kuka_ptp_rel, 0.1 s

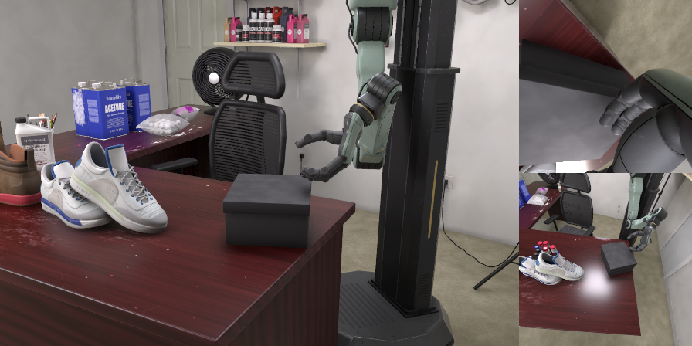R joints -66 15 123 -42 -107 -95, 436 338 191, 89 -37 -26, 1 59 -81, 60, tips 19 16 148, 27 95 150, 5 96 150, -16 96 145. Torso joints 550. Camera 903 1469 513, -28 -92 -28, -96 29 0

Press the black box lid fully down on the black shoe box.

PTP_REL {A1 1.82, A2 0.29, A3 0.94, A4 2.81, A5 -0.47, A6 2.35}
